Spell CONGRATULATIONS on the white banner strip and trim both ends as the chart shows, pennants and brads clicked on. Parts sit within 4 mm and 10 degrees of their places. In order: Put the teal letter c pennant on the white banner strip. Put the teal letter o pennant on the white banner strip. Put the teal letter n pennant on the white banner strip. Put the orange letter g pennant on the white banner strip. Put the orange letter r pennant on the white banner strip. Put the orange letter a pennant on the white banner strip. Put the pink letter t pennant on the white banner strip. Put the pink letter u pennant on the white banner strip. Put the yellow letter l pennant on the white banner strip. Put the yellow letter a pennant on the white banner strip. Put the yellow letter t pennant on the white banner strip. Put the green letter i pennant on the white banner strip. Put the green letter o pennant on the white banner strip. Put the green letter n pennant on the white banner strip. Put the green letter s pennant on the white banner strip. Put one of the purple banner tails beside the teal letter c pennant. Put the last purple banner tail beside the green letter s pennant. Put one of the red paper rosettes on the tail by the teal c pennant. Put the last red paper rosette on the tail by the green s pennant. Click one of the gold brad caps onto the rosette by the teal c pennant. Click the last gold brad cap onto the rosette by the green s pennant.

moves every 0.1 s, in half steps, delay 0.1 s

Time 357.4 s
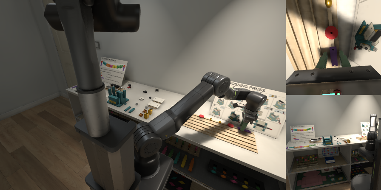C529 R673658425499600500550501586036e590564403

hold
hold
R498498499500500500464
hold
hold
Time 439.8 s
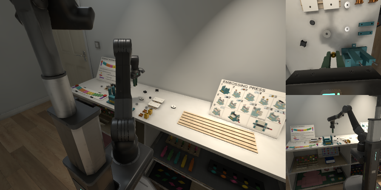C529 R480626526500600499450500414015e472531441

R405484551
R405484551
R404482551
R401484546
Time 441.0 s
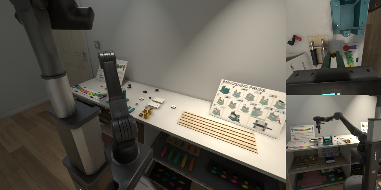C529 R425623545500600500450500414015e445551455

R445582465
R448584461
R457578461
R468560466
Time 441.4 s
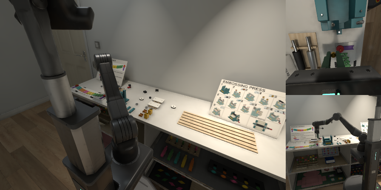C529 R413641538500600500450500413015e438553454

R478540475
R489518487
hold
hold
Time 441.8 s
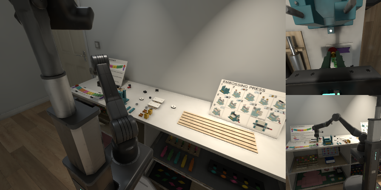C529 R407651533500600500450500414015e435554453

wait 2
R503498497
hold
R503498497
hold
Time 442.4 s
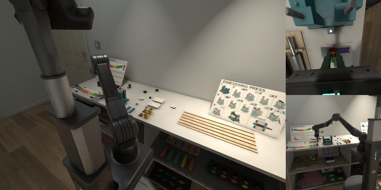C529 R408651533500600500450500413015e435554453

hold
hold
R495504503
R490512508
R490518508
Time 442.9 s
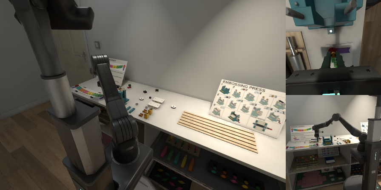C529 R407651533500600500450500413015e435555453

R495520505502500501500
R498518499
R501516498
R501516498
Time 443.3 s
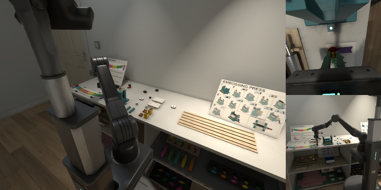C529 R406656535500600500450500413015e433558455

R501518498
R501520498
R501520498
R501512498
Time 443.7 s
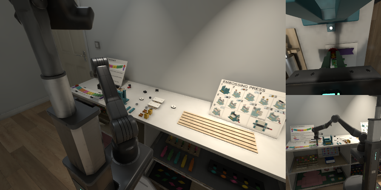C529 R406658535500600500450500413015e433559456

R501500498
R501496498
R501494498
hold
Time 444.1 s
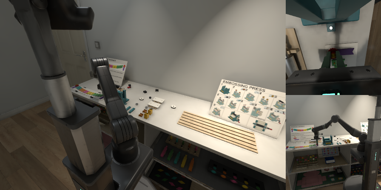C529 R406659535500600500450500414015e433559456

hold
hold
R501496498
R501498498500500500513
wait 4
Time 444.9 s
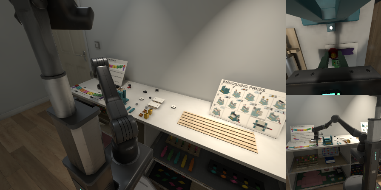C529 R406659535500600500450500413028e433559456

R501500496
R501496496
R501482496
R501462496
R503436490
R506416485500500500540
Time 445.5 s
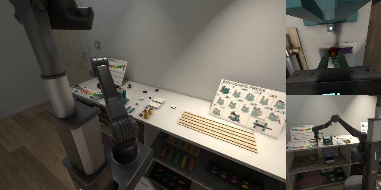C529 R406655535500600500450500413028e433557455

R512406472500500500540
R514404462500500500540
R517406451500500500540
R521414444500500500533
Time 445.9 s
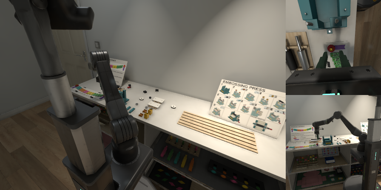C529 R408636529500600500450500413046e437546447

R527426431
R530442419
R533466409
R536488404
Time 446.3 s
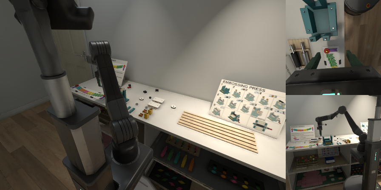C529 R413620515500600501450501413079e445531432

R539500401
R539502401
R536504406
R534506414
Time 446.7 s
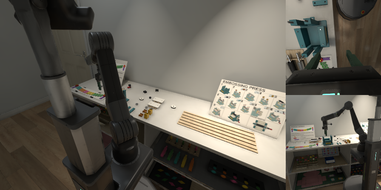C529 R421619494500600501450501413079e453520416

R526506434
R518502455
R508500477
R504500493
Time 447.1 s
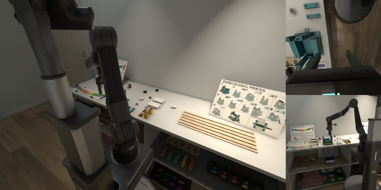C529 R427620479500600501450501414079e458515405

hold
hold
hold
hold
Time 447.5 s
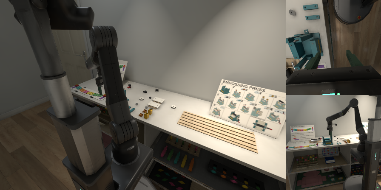C529 R427620479500600500450500413079e459515405

hold
hold
hold
hold
